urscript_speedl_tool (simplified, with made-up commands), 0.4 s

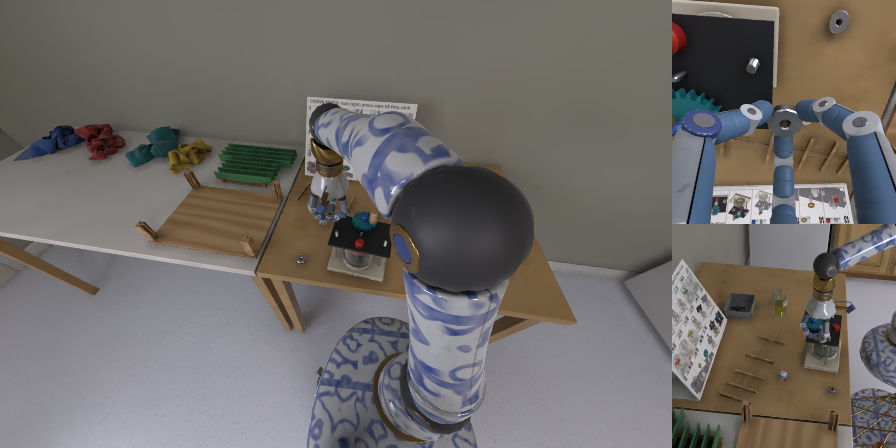R -16 458 413, -1 100 1, -76 -2 65, 23, tips 0 -19 146, 17 10 147, -17 9 146. Base. Camera 624, 0 77 63, 100 0 0

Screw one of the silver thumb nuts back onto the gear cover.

speedl(in_tool([-0.048, -0.212, -0.074, 0.00, 0.00, 0.00]), a=5)
rq_move(241)
set_thumb([0.000, 0.000, 0.000])
set_index([0.000, 0.000, 0.000])
set_middle([0.000, 0.000, 0.000])
set_base([0.000, 0.000, 0.000])
